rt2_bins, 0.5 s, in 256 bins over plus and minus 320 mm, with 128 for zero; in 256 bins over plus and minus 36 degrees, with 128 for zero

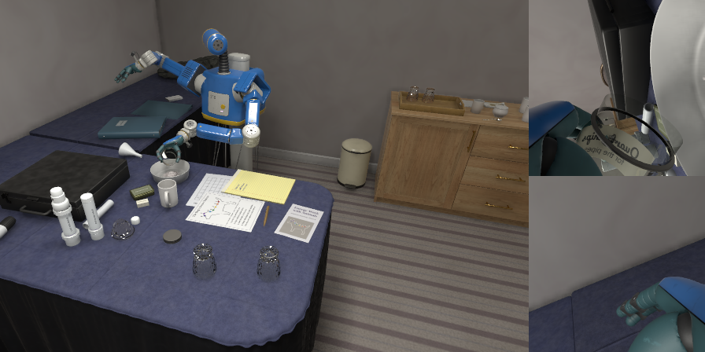R 426 -491 1207, 79 -17 -59, -34 -92 -18, 96, tips 15 -12 123, 21 106 124, 4 106 125. L 689 114 964, 68 54 -49, -68 72 -15, 61, tips 16 -9 124, 21 -84 125, 4 -87 125. Base. Camera 1810 1312 1821, -74 -43 -51, -51 86 2

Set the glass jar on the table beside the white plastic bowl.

0 128 128 128 128 128 128 0 128 128 128 128 128 128 128 128 128 127 131 135 62 130 151 131 128 128 128 128 128 128 128 128 128 128 128 128
